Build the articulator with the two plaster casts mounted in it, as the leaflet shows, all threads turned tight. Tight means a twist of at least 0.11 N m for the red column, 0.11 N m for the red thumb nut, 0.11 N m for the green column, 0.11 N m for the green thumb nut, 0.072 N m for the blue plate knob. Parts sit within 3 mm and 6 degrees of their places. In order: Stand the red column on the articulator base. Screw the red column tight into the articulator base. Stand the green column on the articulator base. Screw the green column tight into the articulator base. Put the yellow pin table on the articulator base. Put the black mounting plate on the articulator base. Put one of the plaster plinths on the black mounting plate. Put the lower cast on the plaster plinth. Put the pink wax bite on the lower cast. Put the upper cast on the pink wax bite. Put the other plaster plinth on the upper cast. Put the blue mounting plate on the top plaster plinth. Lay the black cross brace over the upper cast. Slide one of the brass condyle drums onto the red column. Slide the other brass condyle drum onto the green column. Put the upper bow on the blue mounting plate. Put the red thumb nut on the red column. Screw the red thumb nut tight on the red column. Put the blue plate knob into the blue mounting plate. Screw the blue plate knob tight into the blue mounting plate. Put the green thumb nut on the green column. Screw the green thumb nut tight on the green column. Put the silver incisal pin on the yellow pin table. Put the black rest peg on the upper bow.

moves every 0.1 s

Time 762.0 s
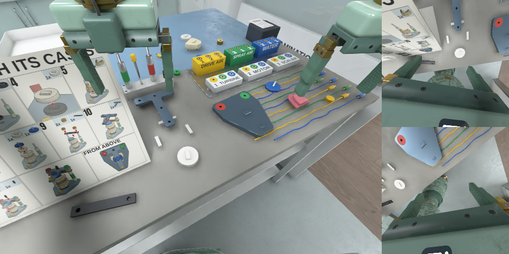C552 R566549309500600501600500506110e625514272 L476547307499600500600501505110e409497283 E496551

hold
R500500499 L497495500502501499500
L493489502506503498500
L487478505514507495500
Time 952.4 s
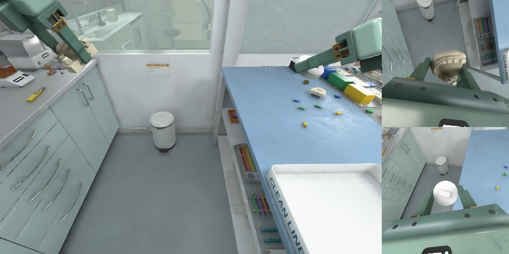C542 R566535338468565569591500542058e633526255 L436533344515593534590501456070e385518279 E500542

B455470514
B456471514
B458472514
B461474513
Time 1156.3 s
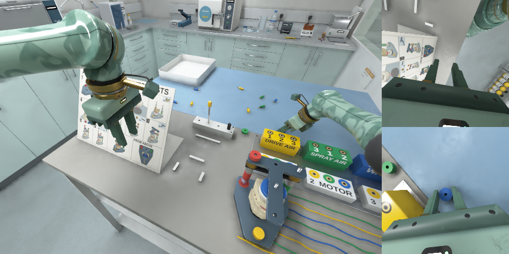C542 R603627383475590536582500557031e597560295 L462575321500600500462500407032e396524291 E500542

R500490499500500499490 L509502496500499497540
R499479498500498499500 L521505492500498494540
R494466490499492498500e528475486 L538509486500496487537
R488457478498486497500e536468481 L551513481499493480500
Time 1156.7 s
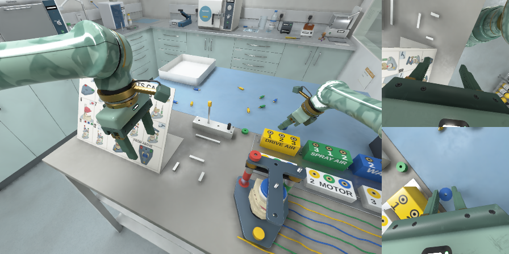C542 R601616380475591533577498564031e605553292 L474578316514599500467504406072e398527293 E500542

R481457465497482496500 L559514478497491474500
R474460457497478496500 L565514477496490470500
R471467452496475496500 L566514477495490468500
R470471451496474496500 L564514478494490467500
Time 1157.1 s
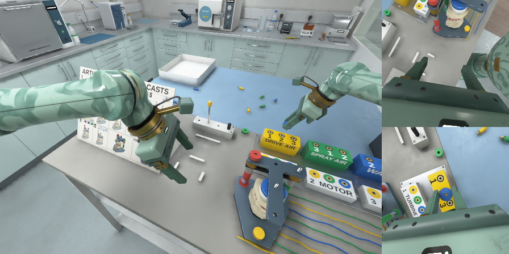C542 R589599362472594521552496585031e619542281 L502584306554584498484508402089e401544296 E500542

R469472450496472497500 L564514480493491468500
R469472448496471498500e511485486 L563515482493492470500
R469472449496470500500 L556515486494494475500
R469471448496470501500 L547516491495496481500
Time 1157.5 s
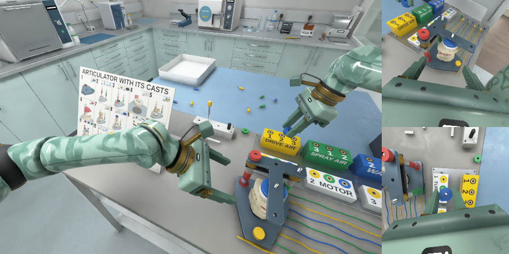C542 R576587340470595504511499599031e625537274 L528591300583556498496501400089e409568295 E500542

R469471449496470502500 L532513495497498489500
R469472450497471503500 L518509498
R469472450497473504500 L508505499500499498500
R469472449497474505500
